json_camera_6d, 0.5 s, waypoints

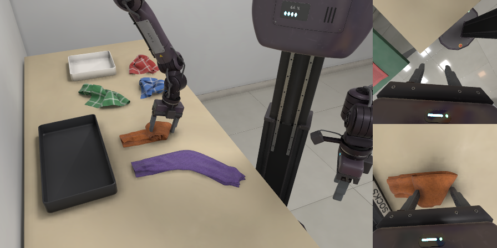R -96 19 1279, -28 82 50, 91 6 41, 79. L 391 162 825, 0 80 60, 39 -55 74, 52. Base. Camera 803, 0 -80 -60
{"right": {"position": [-0.096, 0.019, 1.279], "rotation": [-0.305, -0.567, 0.765, 0.911, 0.059, 0.407], "gripper": 0.079}, "left": {"position": [0.391, 0.162, 0.825], "rotation": [-0.921, -0.229, 0.316, 0.390, -0.550, 0.738], "gripper": 0.052}, "base": [0.000, 0.000, 0.000]}

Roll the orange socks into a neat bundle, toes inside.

{"right": {"position": [-0.107, 0.022, 1.277], "rotation": [-0.305, -0.569, 0.764, 0.880, 0.139, 0.455], "gripper": 0.071}, "left": {"position": [0.391, 0.162, 0.825], "rotation": [-0.921, -0.229, 0.316, 0.390, -0.550, 0.738], "gripper": 0.052}, "base": [0.000, 0.000, 0.000]}
